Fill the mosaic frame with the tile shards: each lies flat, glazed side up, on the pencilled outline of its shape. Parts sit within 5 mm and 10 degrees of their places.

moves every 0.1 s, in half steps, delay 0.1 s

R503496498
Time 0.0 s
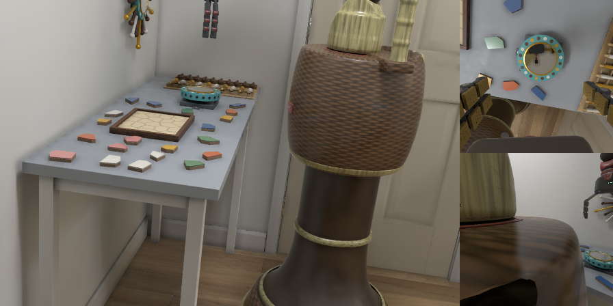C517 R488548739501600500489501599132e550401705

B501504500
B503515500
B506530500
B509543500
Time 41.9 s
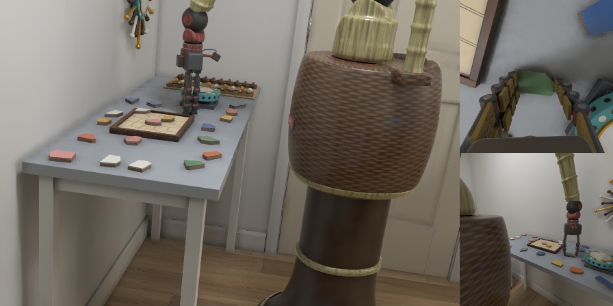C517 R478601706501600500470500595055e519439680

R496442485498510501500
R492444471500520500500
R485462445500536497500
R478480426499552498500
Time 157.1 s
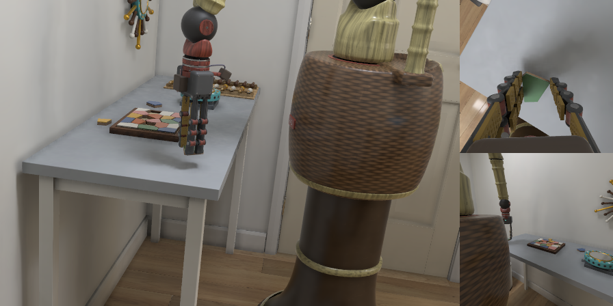C517 R484593580500600501450500587042e523429599

R470490579500566500500
R469488580500568500500
R469488580500568500500
R470486582500566500500
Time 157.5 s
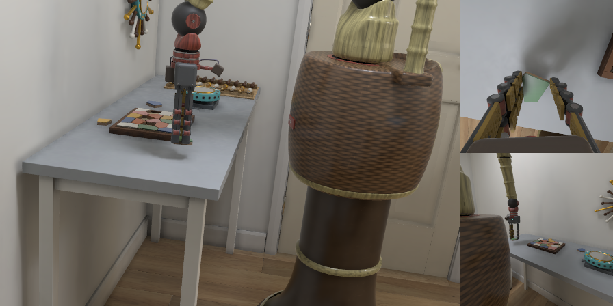C517 R478592596501600500495500600042e520428610

R470486582503566500500
R469490580503568500500
R469494580500568500500
R469496580500568500500
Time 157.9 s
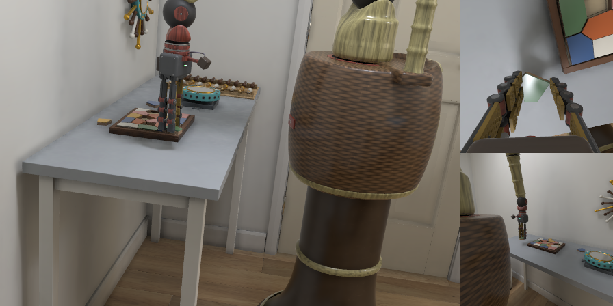C517 R471590612501600500543500590042e517427620

R470496582501568502500
R469498580503568500500
R469496580501566502500
R469496580500566500500
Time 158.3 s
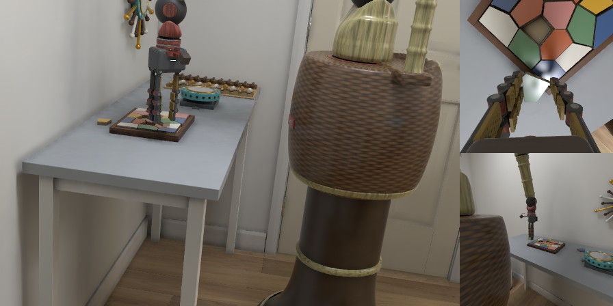C517 R464590629501600499581499559042e514429631

R469494580500568500500
R470496579502568499500
R470496579503566500500
R471500573501562502500
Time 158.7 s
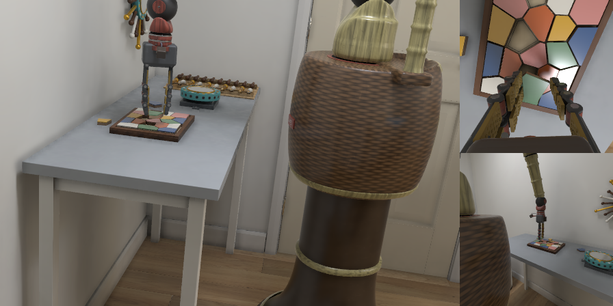C517 R457590645502600499599499514042e512431641

R477504564501556502500
R483514546501540502500
R489518529501526502500
R497514512500512500500
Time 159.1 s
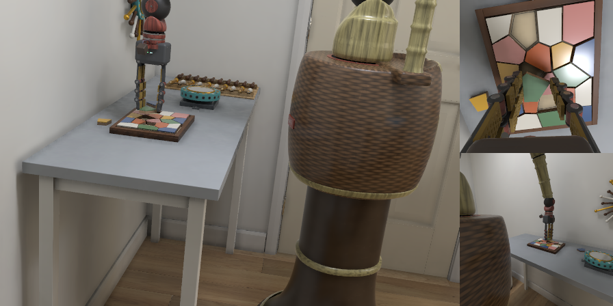C517 R452592659501600499597499475042e509435649

hold
hold
Re482496496
hold
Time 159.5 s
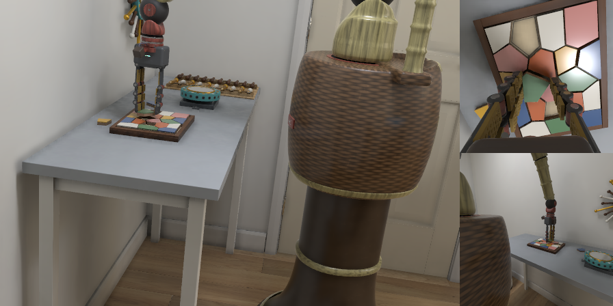C517 R451594661501600498595499469042e508437650

hold
hold
hold
hold
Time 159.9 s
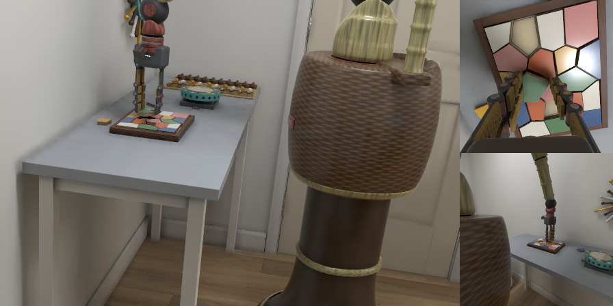C517 R451594660501600499595499469042e507437650

R503496498
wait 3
R502498499
R502500499501500502500
R502506499
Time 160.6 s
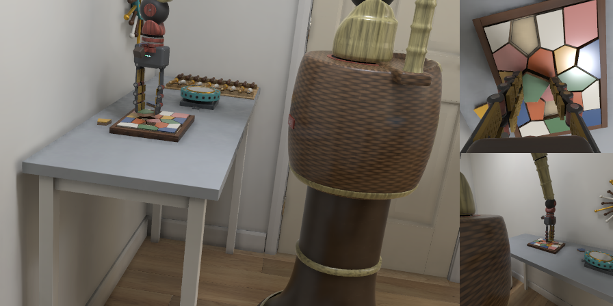C517 R451594660501600499595499470042e507437650

R502508499
R502510499
R502510499500500500507
hold
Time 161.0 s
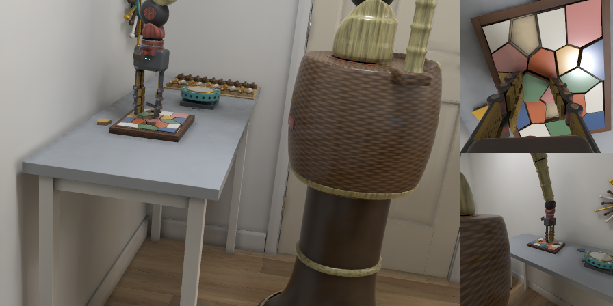C517 R451596660500600499595499469042e506438650

hold
hold
hold
hold
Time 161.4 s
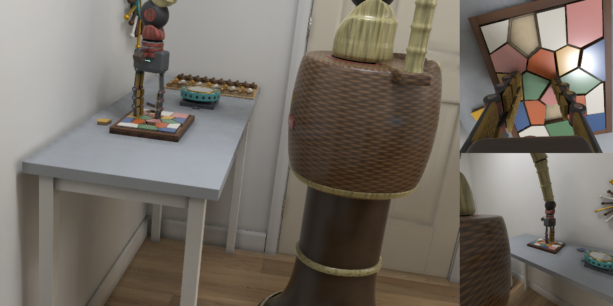C517 R451597660500600499595499469049e506439650

hold
R502486499
R502476503500498500506
R502472516500492500500
R503474533500482500500
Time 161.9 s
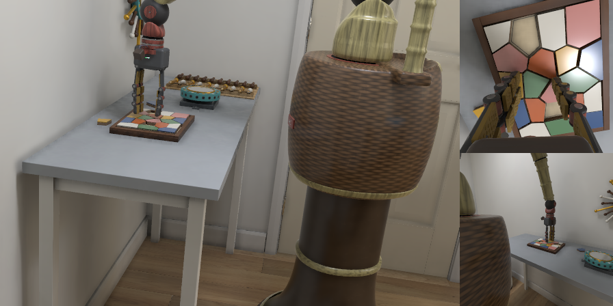C517 R451595661501600499596499471049e507438650

R498478560500470500500
R497484584500458500500
R499490600502450499500
R499492610503446500500
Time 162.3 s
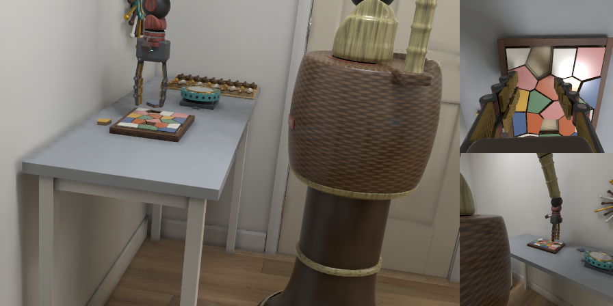C517 R450591674501600499600499495055e509436657

R501496611501444502500
R501500608500442500500
R498502608502442499500
R498506608503444500500
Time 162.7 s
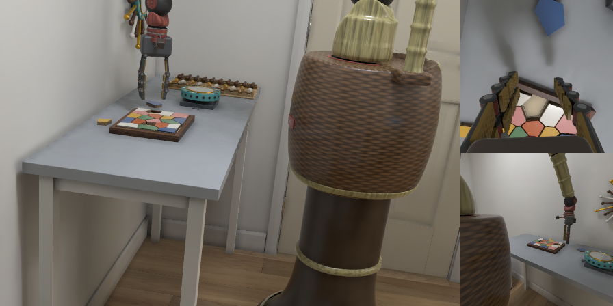C517 R450591697501600498594500535055e510440670

R500510601501448502500
R501508588501454502500
R501508563503466500500
R501508540503478500500
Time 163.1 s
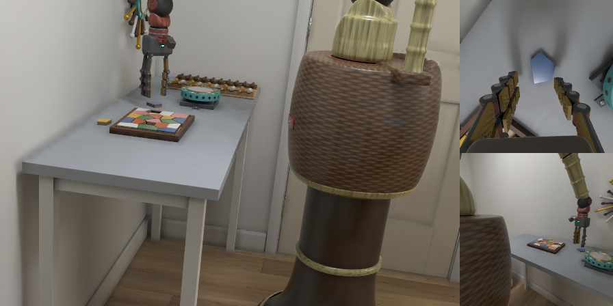C517 R449594718501600498576500565055e511447681

R501504517503488500500
hold
hold
R503496498
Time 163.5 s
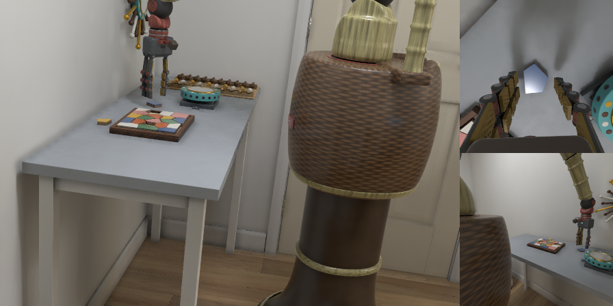C517 R449595722501600499571500571055e511450684

hold
R503506500
R502516499
R502522499
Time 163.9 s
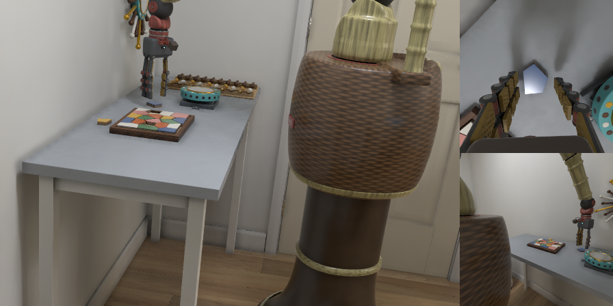C517 R449597722501600500571499571055e510450684

R502518499
R503514498
R503508498498500501485
hold
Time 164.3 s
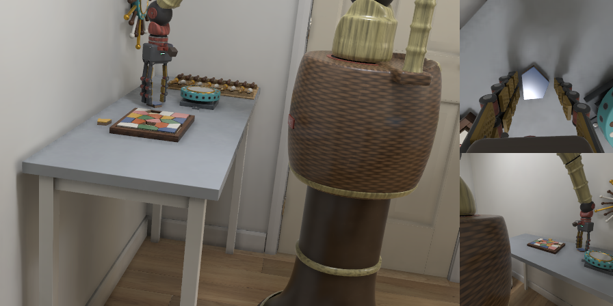C517 R449601722501600499571499571055e509454685

R502496499
hold
hold
hold
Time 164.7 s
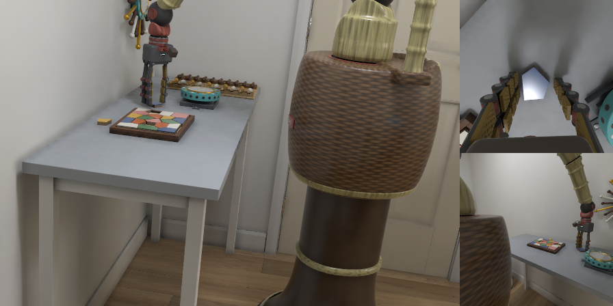C517 R449601722501600499571500571051e509454685

hold
hold
R502492499
R502476499500500500497
R503460498
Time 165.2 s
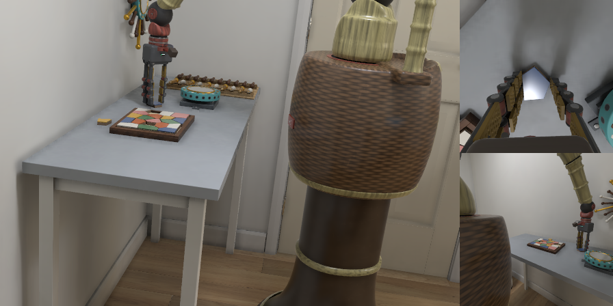C517 R449601722501600499571500571042e509454685

R504460492500492500500
R505472483500480500500
R502482473500464500500
R503486465500452500500
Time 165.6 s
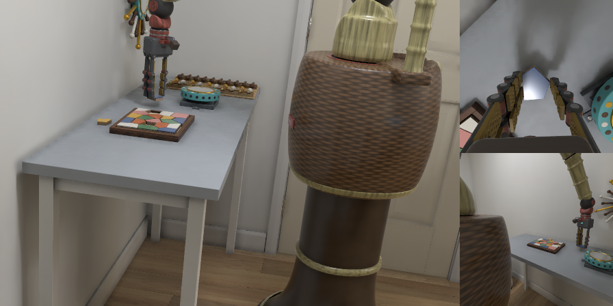C517 R449595720501600499566500575042e511449684

R505488458500444500500
R505488455501438502500
R506488452500436500500
R504484454500436500500
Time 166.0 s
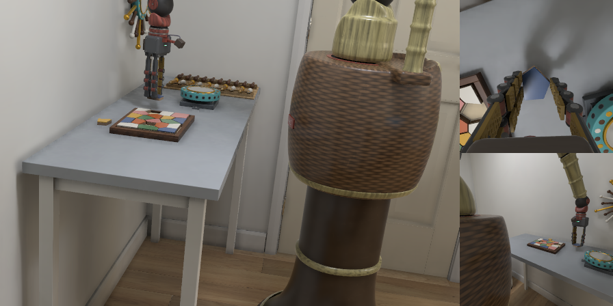C517 R449593712501600499532500595042e511445679

R505484455500436500500
R504484454500436500500
R506488452500436500500
R504492454500436500500
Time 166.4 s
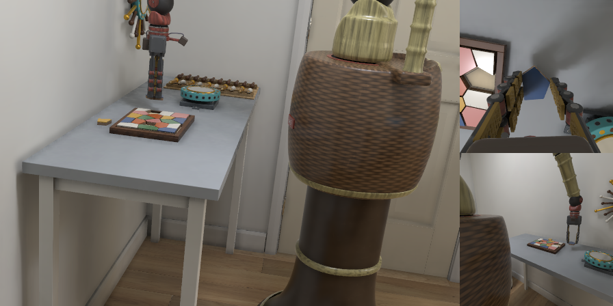C517 R450591703501600500486500599042e511441673

R507496454500436500500
R504496454498436501500
R506496452498436501500
R505496455500436500500
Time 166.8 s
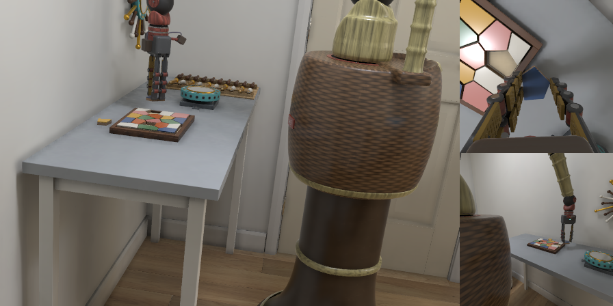C517 R451590693501600500443501582042e511438668

R504498454500436500500
R506502452500436500500
R505506458500442500500
R504506464500448500500
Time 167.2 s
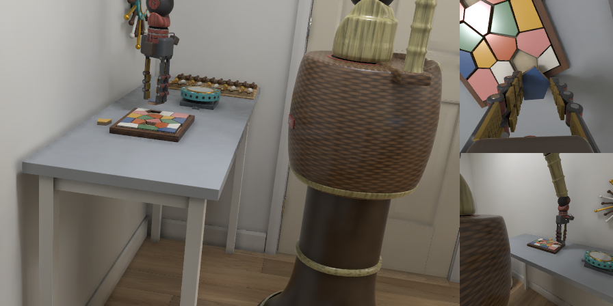C517 R452591684501600500412501547042e511437663

R503510472498462501500
R502510480498476501500
R503506490500488500500
hold
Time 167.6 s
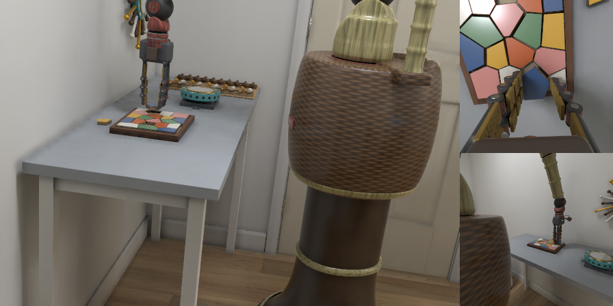C517 R452593678500600499402500520042e509438660

hold
R504496499
hold
hold
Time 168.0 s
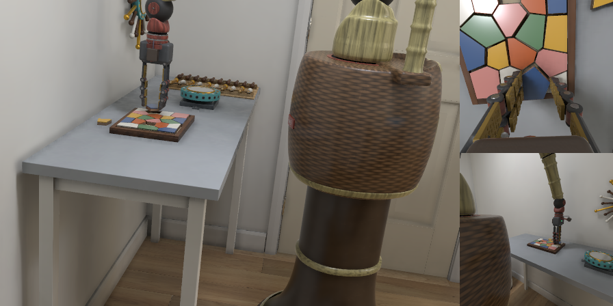C517 R452594678501600500402501518042e509438660

R503498498
R503502498
R503506498
R503510498501498502500
R503510498
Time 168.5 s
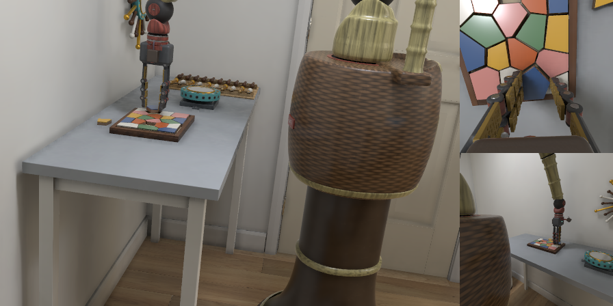C517 R452595678501600500402501518042e509439660

R503510498500500500506
hold
hold
hold
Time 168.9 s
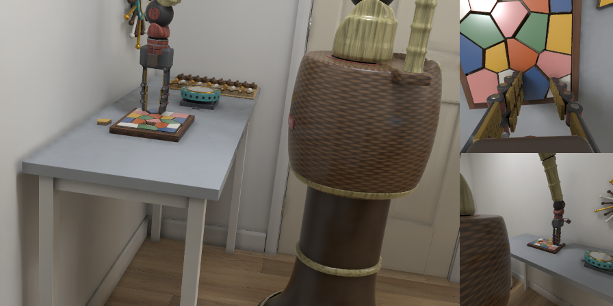C517 R453597678501600500402501518042e508440660

hold
hold
hold
R502486499
R500476497
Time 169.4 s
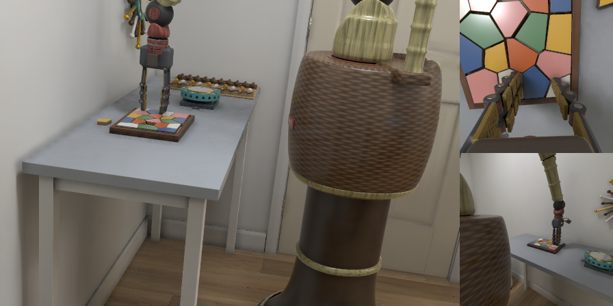C517 R453597678500600500402501518048e508440660

R490470490500500500497
R480474480
R461480467500502500500
R448486457
